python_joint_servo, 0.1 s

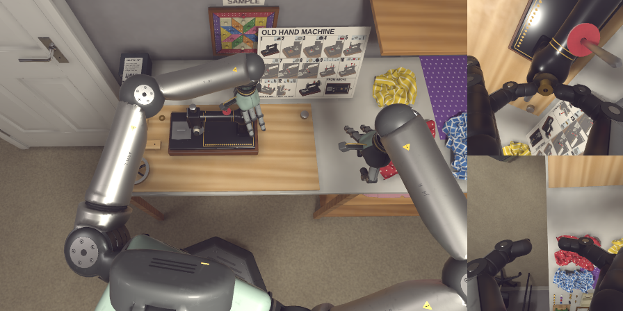R joints 142 33 -133 95 -77 40 113, 544 -269 378, 0 0 -100, 89 45 0, 30, tips 0 -25 129, 23 102 129, 0 23 131, -23 103 129. L joints 110 11 -120 67 -73 29 17, 644 114 219, 0 -1 -100, 61 79 -1, 19, tips 0 20 128, 23 -86 142, 0 -17 130, -23 -86 142. Torso joints 759. Base. Camera 155 -66 1199, 31 14 -94, 40 -92 -1
right.servo_j([2.472, 0.574, -2.320, 1.654, -1.352, 0.702, 1.979])
right.gripper.move(0.030)
right.move_thumb(0.000, -0.025, 0.129)
right.move_index(0.023, 0.102, 0.129)
right.move_middle(0.000, 0.023, 0.131)
right.move_ring(-0.023, 0.103, 0.129)
left.servo_j([1.924, 0.200, -2.100, 1.177, -1.269, 0.498, 0.304])
left.gripper.move(0.019)
left.move_thumb(0.000, 0.020, 0.128)
left.move_index(0.023, -0.086, 0.142)
left.move_middle(0.000, -0.017, 0.130)
left.move_ring(-0.023, -0.086, 0.142)
torso.move(0.759)
base.move(0.000, 0.000, 0.000)

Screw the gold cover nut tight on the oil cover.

right.gripper.move(0.031)
right.move_index(0.023, 0.103, 0.129)
left.servo_j([1.915, 0.194, -2.091, 1.159, -1.284, 0.496, 0.657])
left.gripper.move(0.021)
left.move_index(0.023, -0.092, 0.138)
left.move_ring(-0.023, -0.092, 0.138)
